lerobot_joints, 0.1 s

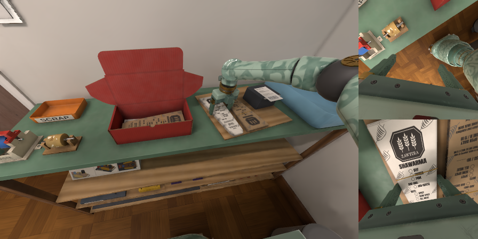R joints 110 35 -119 68 130 -84 44, 617 -298 24, 1 0 -100, 14 -99 0, 92. L joints 99 76 -59 116 163 -145 57, 406 367 230, 4 -9 -100, -70 -71 3, 110. Torso joints 253. Base. Head -10 46. Camera 182 -13 449, 69 -12 -72, -17 -99 0
{"right_j1.pos": 110.2, "right_j2.pos": 35.4, "right_j3.pos": -119.0, "right_j4.pos": 68.0, "right_j5.pos": 130.0, "right_j6.pos": -83.6, "right_j7.pos": 44.2, "right_grip.pos": 83, "left_j1.pos": 99.3, "left_j2.pos": 75.9, "left_j3.pos": -58.5, "left_j4.pos": 116.0, "left_j5.pos": 163.4, "left_j6.pos": -145.1, "left_j7.pos": 57.3, "left_grip.pos": 100, "t1.pos": 253.3, "forward.pos": 0.0, "left.pos": 0.0, "turn_left.pos": 0.0, "pan.pos": -9.6, "tilt.pos": 45.9}

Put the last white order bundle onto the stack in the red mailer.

{"right_j1.pos": 111.8, "right_j2.pos": 36.2, "right_j3.pos": -118.8, "right_j4.pos": 69.3, "right_j5.pos": 130.8, "right_j6.pos": -85.3, "right_j7.pos": 44.8, "right_grip.pos": 74, "left_j1.pos": 99.3, "left_j2.pos": 75.9, "left_j3.pos": -58.5, "left_j4.pos": 116.0, "left_j5.pos": 163.5, "left_j6.pos": -145.1, "left_j7.pos": 57.3, "left_grip.pos": 100, "t1.pos": 253.2, "forward.pos": -0.2, "left.pos": 0.2, "turn_left.pos": 0.0, "pan.pos": -9.6, "tilt.pos": 45.9}
